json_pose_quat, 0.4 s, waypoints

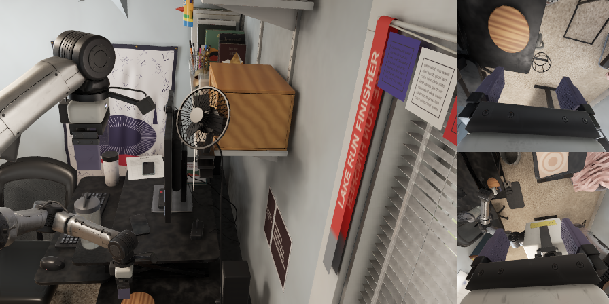R 378 29 1682, 0 0 -100, 0 -100 0, 94. L 365 395 988, 0 0 -100, 0 -100 0, 94. Base. Camera 511 -625 1995, 16 89 -43, 99 -15 6
{"right": {"position": [0.378, 0.029, 1.682], "rotation": [0.000, -1.000, 0.000, 0.000], "gripper": 0.094}, "left": {"position": [0.365, 0.395, 0.988], "rotation": [0.000, 1.000, 0.000, -0.001], "gripper": 0.094}, "base": [0.000, 0.000, 0.000]}

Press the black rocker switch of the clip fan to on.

{"right": {"position": [0.379, 0.029, 1.682]}, "left": {"position": [0.367, 0.395, 0.989], "rotation": [0.000, 1.000, 0.000, 0.000]}, "base": [0.092, -0.004, 0.146]}
